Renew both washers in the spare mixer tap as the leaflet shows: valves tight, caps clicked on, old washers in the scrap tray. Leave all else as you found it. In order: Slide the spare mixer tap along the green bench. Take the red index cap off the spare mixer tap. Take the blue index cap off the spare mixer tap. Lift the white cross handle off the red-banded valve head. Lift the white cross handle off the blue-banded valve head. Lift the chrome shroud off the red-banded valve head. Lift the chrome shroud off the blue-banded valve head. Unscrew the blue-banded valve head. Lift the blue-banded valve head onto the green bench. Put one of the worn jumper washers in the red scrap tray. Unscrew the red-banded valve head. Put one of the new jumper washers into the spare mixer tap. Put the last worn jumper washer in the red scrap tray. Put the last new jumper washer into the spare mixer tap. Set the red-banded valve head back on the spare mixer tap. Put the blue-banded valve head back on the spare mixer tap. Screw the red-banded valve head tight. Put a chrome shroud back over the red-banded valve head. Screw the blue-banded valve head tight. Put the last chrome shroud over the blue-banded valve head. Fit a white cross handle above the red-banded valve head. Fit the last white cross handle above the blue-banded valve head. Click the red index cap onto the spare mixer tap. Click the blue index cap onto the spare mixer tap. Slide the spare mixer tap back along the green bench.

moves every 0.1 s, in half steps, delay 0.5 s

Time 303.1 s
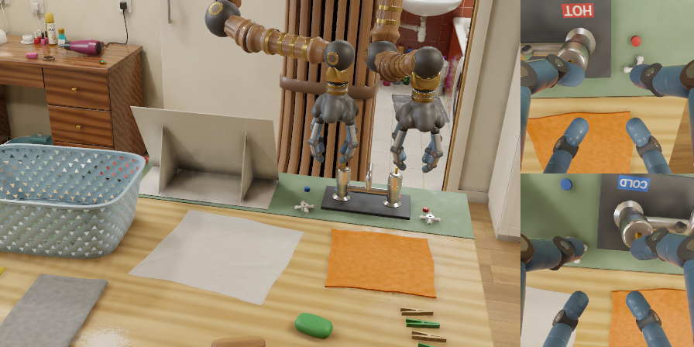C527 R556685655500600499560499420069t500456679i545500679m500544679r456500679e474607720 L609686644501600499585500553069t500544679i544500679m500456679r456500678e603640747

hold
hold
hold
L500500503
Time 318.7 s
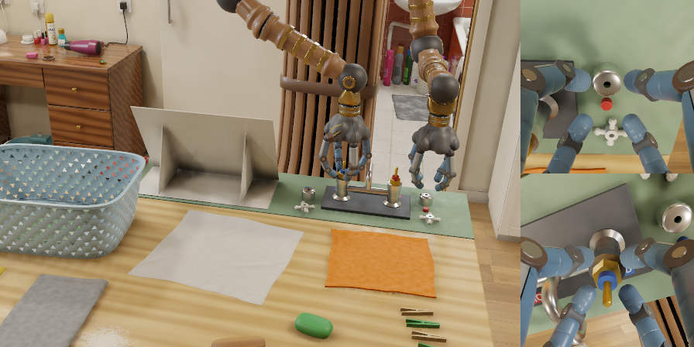C527 R564703659500600501489499599043t500468678i531500679m500531679r469500679e481584702 L628708658500600500583500556053t500537678i536500678m500464679r463500679e640637762

R499498502500598500500
R500498503500600500500e505530522
R499500504499602502500
R497500503499602502500
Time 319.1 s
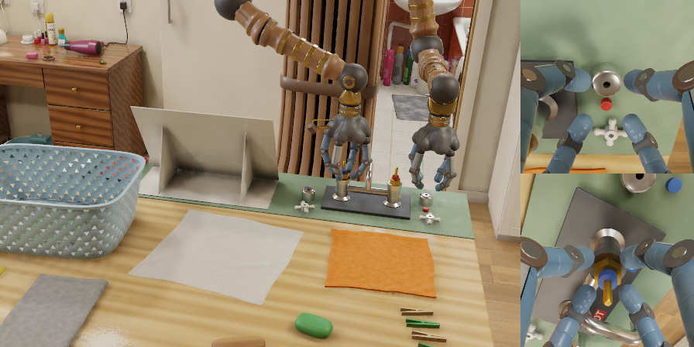C527 R564703659500600500559500581043t500468678i531500679m500531679r469500679e481591706 L628708658500600500583500556053t500537678i536500678m500464679r463500679e640637762

R499500502499600502500e508530525
R499498502498600499500
R500498503498600499500e509528523
R499498504499600502500
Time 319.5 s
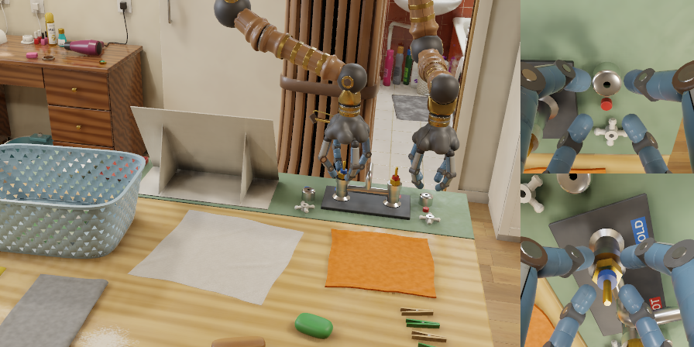C527 R564703659500600501598500517043t500468678i531500679m500531679r469500679e480597710 L628708658500600500583500556053t500537678i536500678m500464679r463500679e640637762

R499498504499600502500
R500500503500602500500e517528527
R499500502500602500500
R499498502499598502500
